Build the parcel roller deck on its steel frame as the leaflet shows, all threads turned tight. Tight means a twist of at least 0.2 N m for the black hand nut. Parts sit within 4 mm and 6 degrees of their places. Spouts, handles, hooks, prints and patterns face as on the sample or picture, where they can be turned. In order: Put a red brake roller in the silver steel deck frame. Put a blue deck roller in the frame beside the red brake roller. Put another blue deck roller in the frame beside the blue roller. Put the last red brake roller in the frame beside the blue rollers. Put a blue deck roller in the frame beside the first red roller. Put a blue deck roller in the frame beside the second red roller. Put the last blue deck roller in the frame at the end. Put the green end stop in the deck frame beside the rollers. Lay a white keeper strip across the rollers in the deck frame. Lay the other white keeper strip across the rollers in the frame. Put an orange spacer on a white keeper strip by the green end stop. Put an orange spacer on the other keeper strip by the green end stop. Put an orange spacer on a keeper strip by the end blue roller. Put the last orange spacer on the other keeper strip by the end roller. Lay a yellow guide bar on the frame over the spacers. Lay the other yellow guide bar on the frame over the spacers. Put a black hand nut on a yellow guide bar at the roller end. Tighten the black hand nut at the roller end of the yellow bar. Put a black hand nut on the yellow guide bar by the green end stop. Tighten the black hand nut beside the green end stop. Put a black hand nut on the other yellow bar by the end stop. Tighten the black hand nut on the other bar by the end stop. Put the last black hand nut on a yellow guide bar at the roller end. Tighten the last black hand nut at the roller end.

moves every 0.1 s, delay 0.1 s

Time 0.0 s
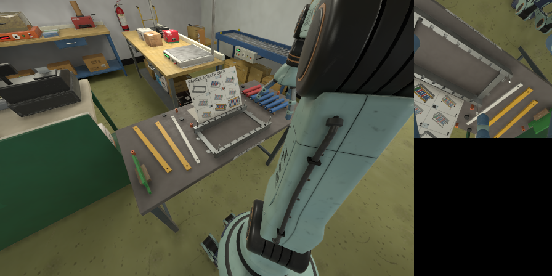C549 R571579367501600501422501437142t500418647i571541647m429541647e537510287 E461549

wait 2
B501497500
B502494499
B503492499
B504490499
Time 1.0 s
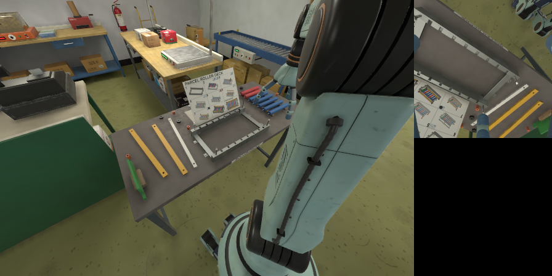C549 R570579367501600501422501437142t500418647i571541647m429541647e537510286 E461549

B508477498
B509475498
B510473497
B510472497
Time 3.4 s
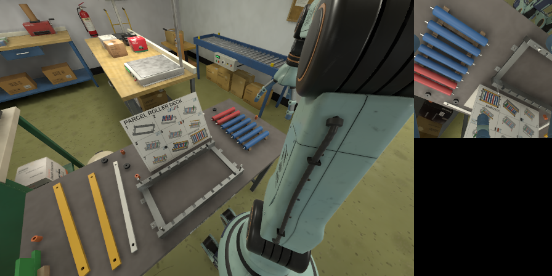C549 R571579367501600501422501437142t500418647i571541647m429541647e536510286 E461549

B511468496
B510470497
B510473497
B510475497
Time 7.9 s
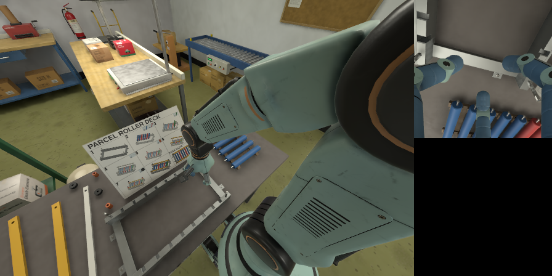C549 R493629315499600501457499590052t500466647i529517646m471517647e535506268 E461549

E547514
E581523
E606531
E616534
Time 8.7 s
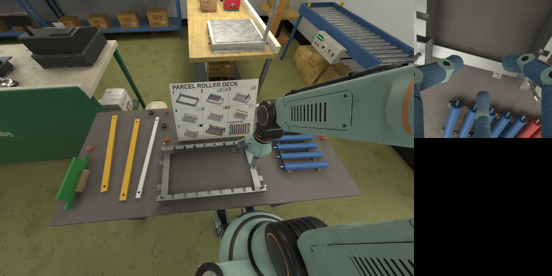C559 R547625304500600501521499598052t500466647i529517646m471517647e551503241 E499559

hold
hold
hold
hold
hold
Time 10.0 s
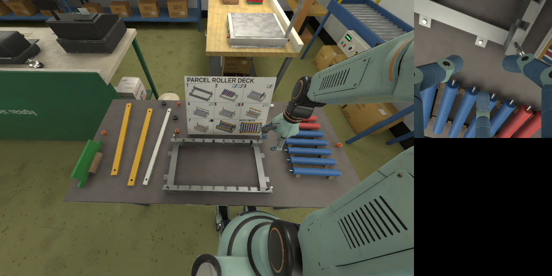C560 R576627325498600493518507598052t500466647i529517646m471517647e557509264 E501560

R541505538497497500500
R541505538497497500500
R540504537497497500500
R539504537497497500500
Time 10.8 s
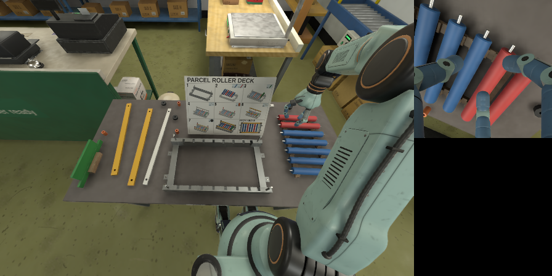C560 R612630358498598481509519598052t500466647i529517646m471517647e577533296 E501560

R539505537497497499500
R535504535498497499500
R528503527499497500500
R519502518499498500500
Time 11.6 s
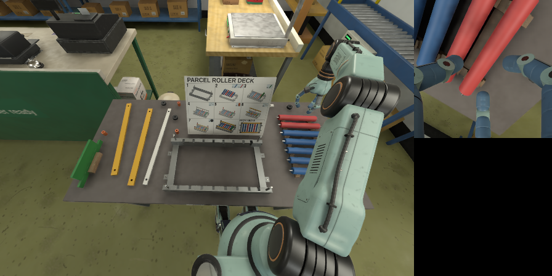C560 R627632372499597477505523597052t500466647i529517646m471517647e588561310 E501560

R500508502
R500517502
R499528503500501500500
R499535504
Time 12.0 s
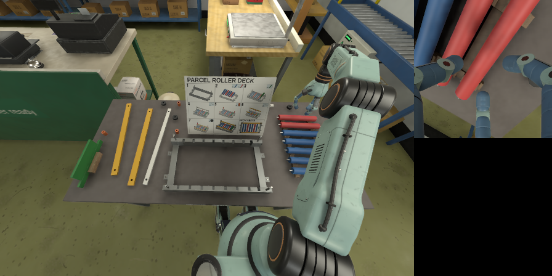C560 R627641373499597477506523597052t500466647i529517646m471517647e589564311 E501560

R499533502
R499527499
R500519497
R500513497
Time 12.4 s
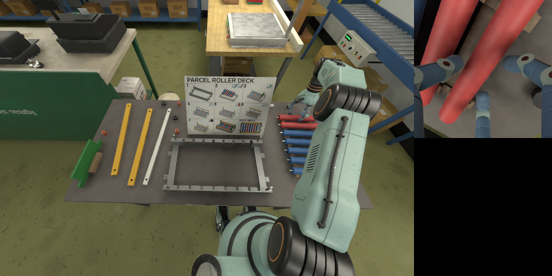C560 R627652373499597477506523597052t500466647i529517646m471517647e589569312 E501560

R500507498
hold
hold
Rt500506500i495497500m505497500
Ri491495500
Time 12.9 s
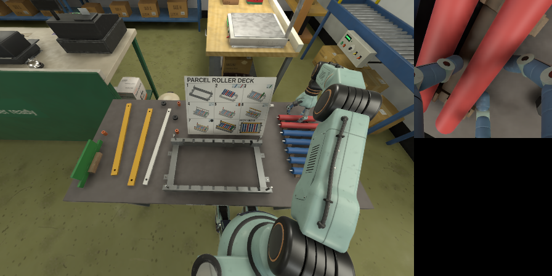C560 R627653372499597477506523597050t500467647i528517646m471517647e589569312 E501560

Rt500506500i496498500m505497500
Rt500506500i496497500m505497500
Rt500502499i499499499m502499499
Rt500505498i494496498m505497498
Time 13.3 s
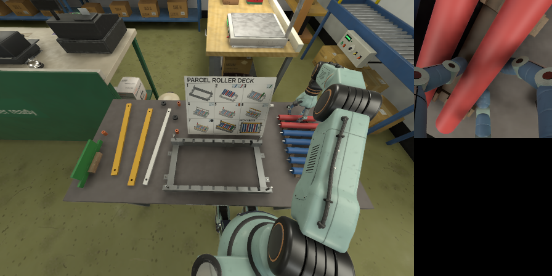C560 R627653372499597477506523597041t500472647i524515647m476515647e589569312 E501560

Rt500506497i493495497m507495497
Ri493495498
Rt500506498i494495498
hold
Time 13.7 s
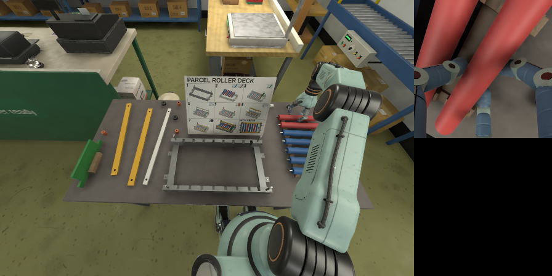C560 R627653372499597477506523597036t500472646i521514646m479514646e589569312 E501560

hold
R500490500
R499479500
R494469496
R486466490500501500500
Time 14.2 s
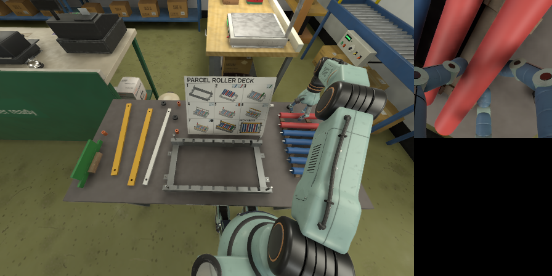C560 R626646371499597477506523597036t500472647i520514646m479514646e588563311 E501560

R477472480501505500500
R472483470502510500500
R478488468503514499500
R485487471504517499500
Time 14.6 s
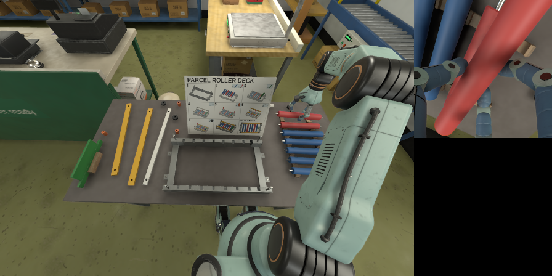C560 R615637361497598481519519596036t500472647i520514646m479514646e581542301 E501560

R490486473504517499500
R492486474504517499500
R491486475504517499500
R490487476504517498500
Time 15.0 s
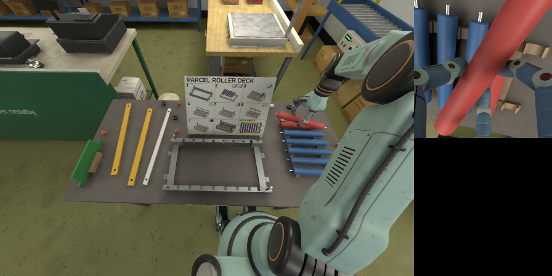C560 R611631349495599490544511589036t500472647i520514646m479513646e577528290 E501560

R488488477504517498500
R484489476504517498500
R479490475503517497500
R474491475503517497500
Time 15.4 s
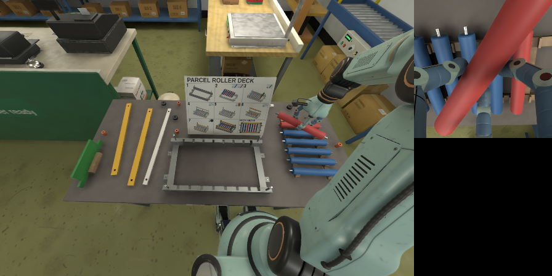C560 R602626337498600498569503573036t500472647i520514646m479513646e569517278 E501560

R469492476503517497500
R465493476503517497500
R461495475502517496500
R457496475502517496500
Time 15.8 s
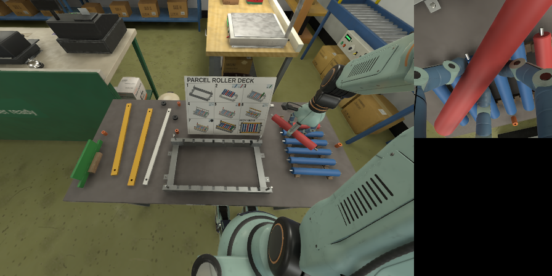C560 R589624328503600502583496555036t500472647i520514646m479513646e559509264 E501560

R455497476502517497500
R453498477501516497500
R452499478501515497500
R451499478501515497500
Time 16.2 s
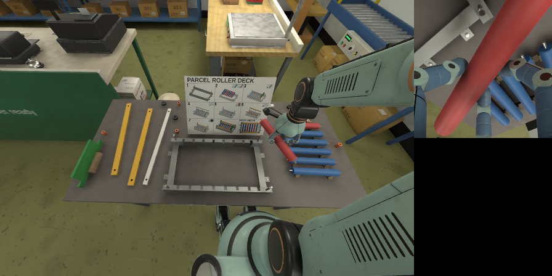C560 R568623318510599504594489533035t500472647i520514646m479513646e552504251 E501560

R452501479501515497500
R452504479500514497500
R453508480500514497500
R454513480500514497500
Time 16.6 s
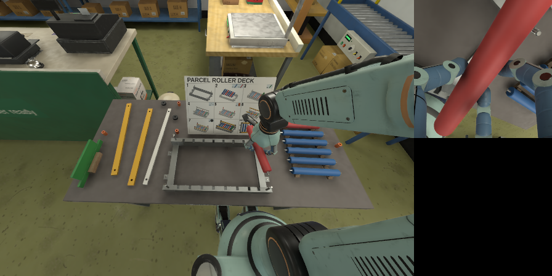C560 R545626308517599503598483509035t500472647i520514646m479513646e551504246 E501560

R460522483500512498500
R468529487500510498500
R481528492499506499500
R492522497
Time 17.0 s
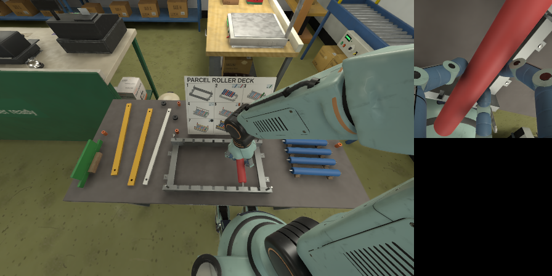C560 R533637303520598500598480498035t500472647i520514646m479513646e546506256 E501560

R498512499500501501500
hold
hold
hold
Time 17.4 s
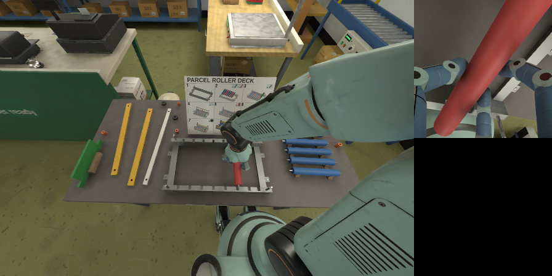C560 R533639303520598500598480497035t500472647i520514646m479513646e545507259 E501560

R500507501501499500500
R500515501
R500518501501499500500
R501517501
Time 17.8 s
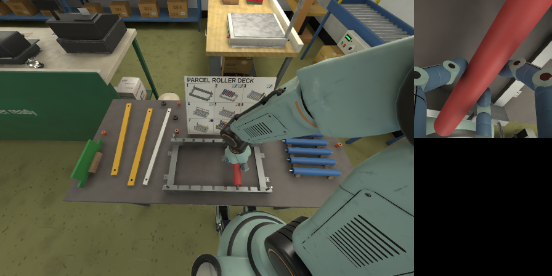C560 R533644303520598502598480498035t500472647i520514646m479513646e543509264 E501560

R501514500501500500500
R500510499i496496498
Rt500504499i499497499m501498499
R500501500t500499499i504500500m496501500
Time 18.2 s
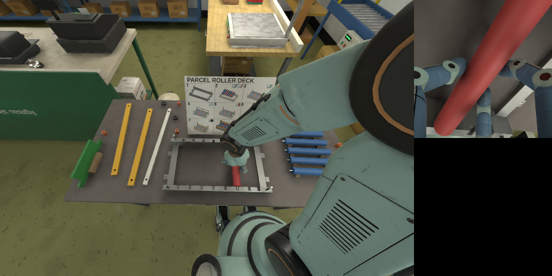C560 R533649303520598503598480498036t500472647i520514646m479513646e541511268 E501560

Rt500496500i508502501m493503501
Rt500496500i508503501m492503501
Rt500496500i507503501
Rt500498500i503502500m497501500
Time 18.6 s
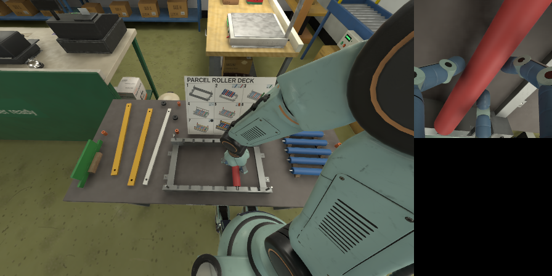C560 R533649303520598503598480498048t500468647i528516647m472516646e541511268 E501560

Ri501500500
Rt500501500
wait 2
R500490500
R501479501500499500500t500499500i501501500
R509469505500495500500
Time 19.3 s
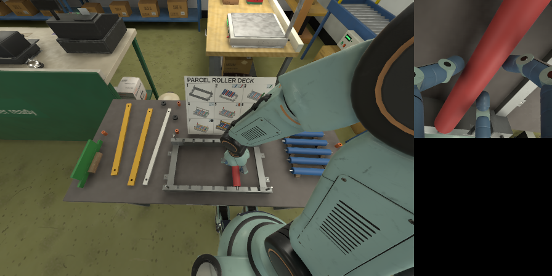C560 R533644303520598503598480499050t500467647i529516647m471516646e543509263 E501560

R520466510500491500500
R533477516500485499500
R544490520499480499500
R551496516499476499500
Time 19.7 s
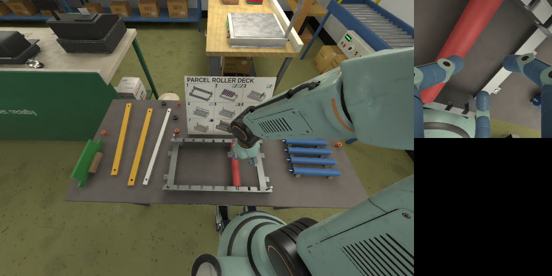C560 R544634309519598506597480516051t500467647i530517647m471516646e549505254 E501560

R554497508500474499500
R554498500500473499500
R555498495500473499500
R552499492500475499500
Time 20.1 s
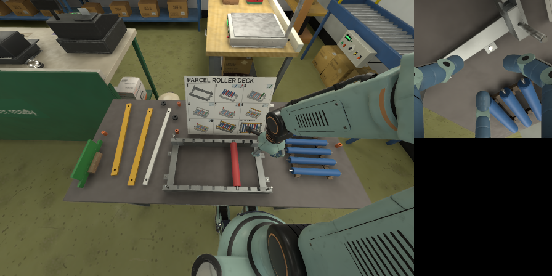C560 R567633311516598512583480552051t500467647i530517647m471516646e552504249 E501560

R550499490500476499500
R547499489500477499500
R547499487500477498500
R549499486499476498500
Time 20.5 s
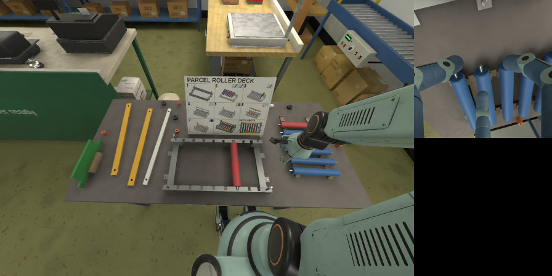C560 R588632307511598517559480578051t500467647i530517647m471516646e554504249 E501560

R552499484499475499500
R553499484500475499500
R551500485500475499500
R544500487500478499500
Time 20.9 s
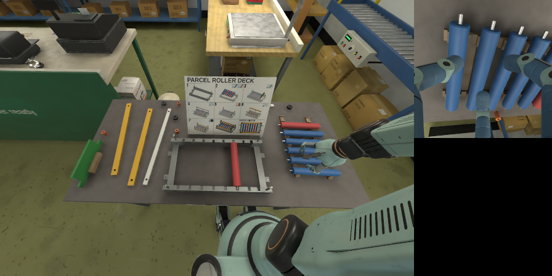C560 R611631300505598520526479594051t500467647i530517647m471516646e563506254 E501560

R533500490500484499500
R520500494499490498500
R509500497
R502501499500499499500
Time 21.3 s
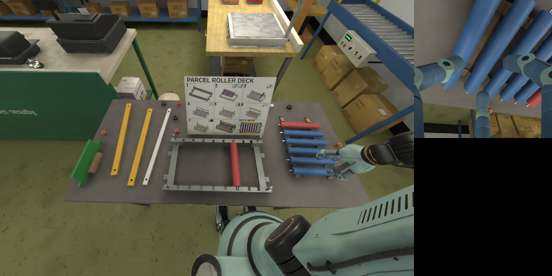C560 R623631296502598521505479598051t500467647i530517647m471516646e569508256 E501560

hold
hold
R499508499
R498517498
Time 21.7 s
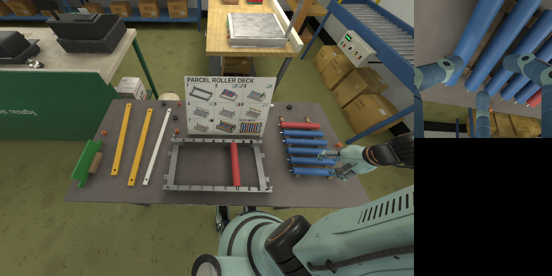C560 R623633296502598521504479598051t500467647i530517647m471516646e570508257 E501560

R497528497
R497535497500501500500
R497534498
R499527501
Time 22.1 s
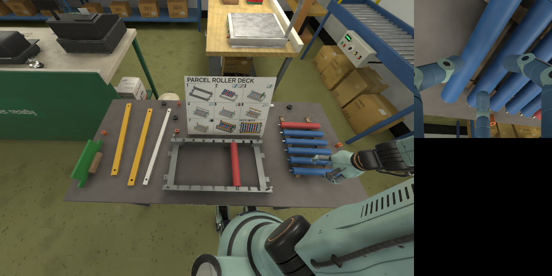C560 R622645295502598521505479598051t500467647i530517647m471516646e579512263 E501560

R500519502500500500500
R500513501
R499507501
R500502500
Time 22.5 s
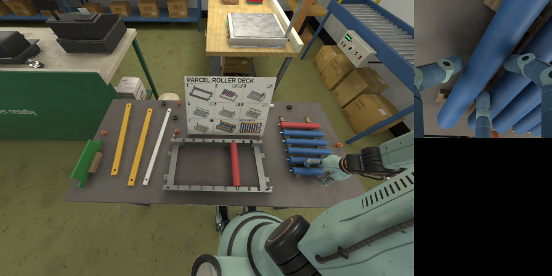C560 R622653296502598521505479598051t500467647i530517647m471516646e583515266 E501560

R500500500
Rt500505500i494497500m504498500
Ri491495500
Rt500505500i495497500m504498500
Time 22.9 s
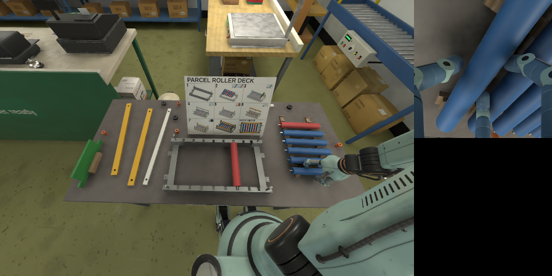C560 R622653296502598521505479598047t500469647i527516647m473516646e583515266 E501560

Rt500501500i495497500m504498500
Rm504497500
Rm504497500
Rt500503499i497497498m502498499
Rt500505498i495496497m504497498
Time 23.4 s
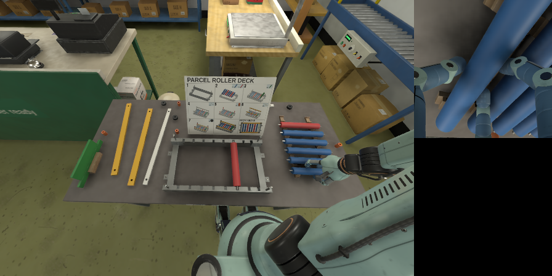C560 R622653296502598521505479598040t500470647i523514647m477514647e583515266 E501560

hold
Rt500505498i495496498
Rt500505499
hold
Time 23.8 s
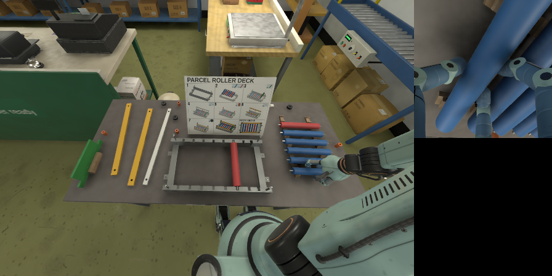C560 R622653296502598521505479598037t500471646i521513646m478514646e583515266 E501560

hold
R500490500
R498479500500501500500
R489470503500505500500
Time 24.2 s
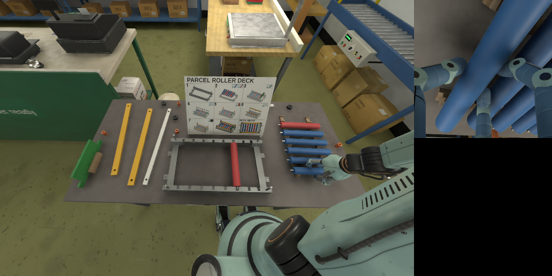C560 R622648296502598521506479598037t500471647i520513646m478514646e580513264 E501560

R478466507500510500500
R467471510500514500500
R461479512500517501500
R459485513500518501500
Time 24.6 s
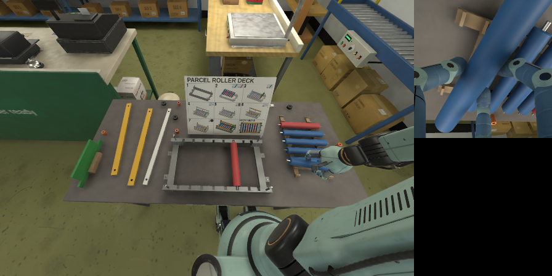C560 R609636300506598520525479595037t500471647i520513646m478514646e563506256 E501560

R458488513500519501500
R458489513500519501500
R458489514500519501500
R458489513500519501500
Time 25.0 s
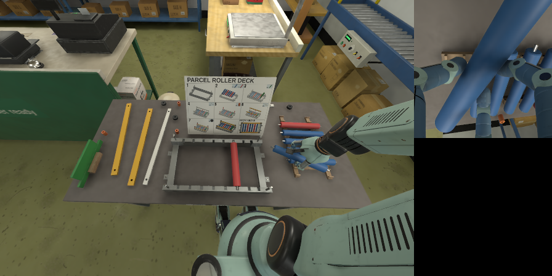C560 R588630306512598517553479582037t500471647i520513646m478514646e553504248 E501560

R458489512500519501500
R458490511500519501500
R457490510500519501500
R458490507500519501500
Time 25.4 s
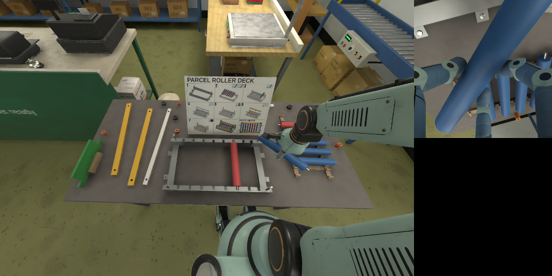C560 R572626310516598514572479566037t500471647i520513646m478514646e551503242 E501560

R457490506501519501500
R457490503500519501500
R457490501500520501500
R457491498500519501500
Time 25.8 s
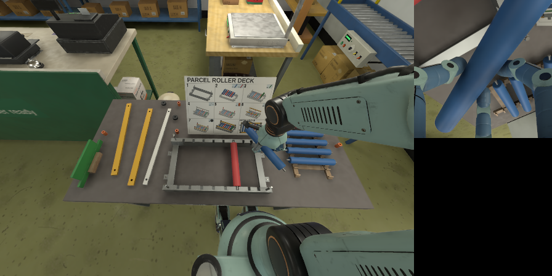C560 R551621312520598510589478540037t500471647i520513646m478513646e552503242 E501560

R457491494500519502500
R456491490500519502500
R456495487499519501500
R458507486499518501500
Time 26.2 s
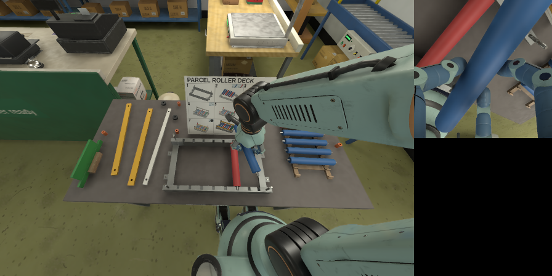C560 R534618308520598505596479516037t500471647i520513646m478513646e552503244 E501560

R461522486499517501500
R471536490499513501500
R483544494500508502500
R492538497
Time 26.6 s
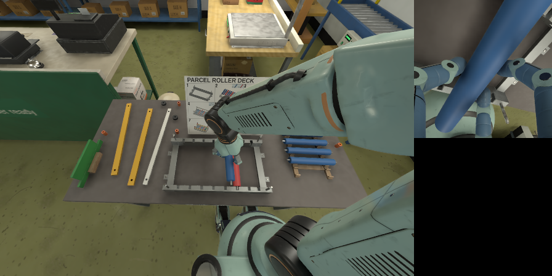C560 R521634303520598501598480498037t500471647i520513646m478513646e544506257 E501560

R497526498
R500513499
hold
R500500500
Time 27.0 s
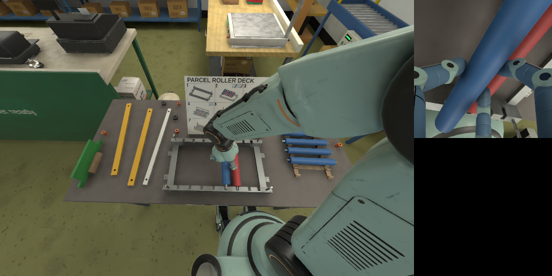C560 R520639303519598501598481498037t500471647i520513646m478513646e540508262 E501560

hold
R500501500
R500507501499500500500
R501514501
R501516501499500499500
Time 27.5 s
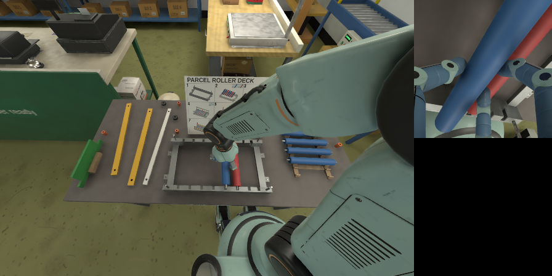C560 R521642304519598500598481498037t500471647i520513646m478513646e539510265 E501560

R500516500
R500513500
R500509500i497497499
R500504500t500503499i500498500m500499500
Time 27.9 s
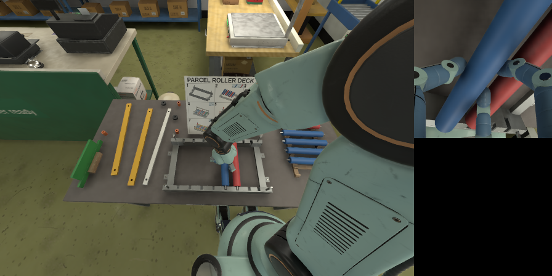C560 R521648304520598500598480498037t500471647i520513646m478513646e536512270 E501560

R500501500t500499499i505501500m496501500
Rt500497500i508503501m494503501
Rt500497500i508503500m493503501
Ri506503500
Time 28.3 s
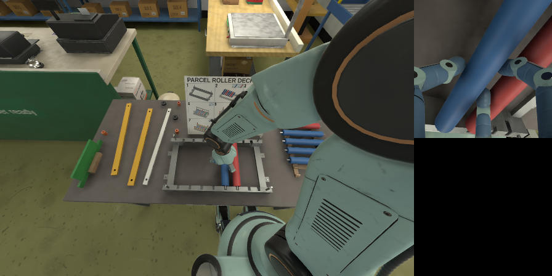C560 R521648304520598500598480498044t500468647i525515647m475515646e536512270 E501560

Ri502501500m498501500
hold
hold
hold
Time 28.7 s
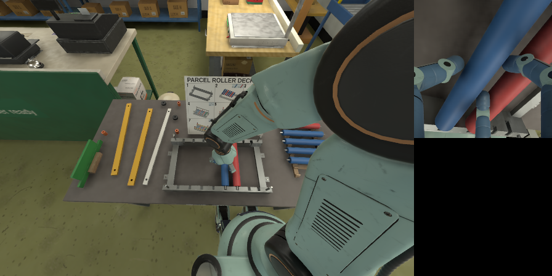C560 R521648304520598500598480498050t500467647i528517647m472516647e536512270 E501560

hold
R500490500
R502480500t500499500i501500500m499500500
R511472500500496500500
